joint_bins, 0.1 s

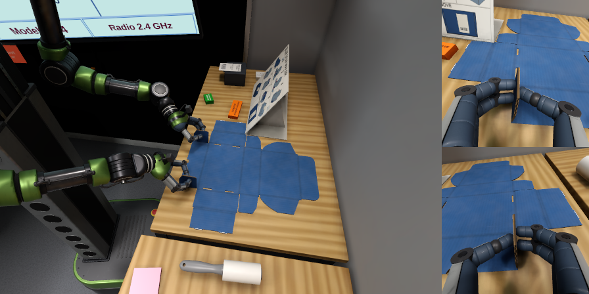R joints -28 -28 101 32 -12 81, 425 -103 43, 79 -15 -59, -19 -98 0, 0, tips 0 -9 130, 12 9 131, -12 8 131. L joints 1 -20 96 67 -55 26, 469 119 43, 79 -16 -59, -20 -98 0, 0, tips 0 10 130, 12 -7 131, -12 -8 131. Torso joints 780. Base. Camera 506 -600 750, 3 68 -73, 100 -5 0

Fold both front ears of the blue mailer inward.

126 126 134 116 119 145 0 128 133 124 128 124 126 128 124 126 128 126 134 120 124 140 0 128 123 124 128 131 126 128 132 125 128 128 128 128
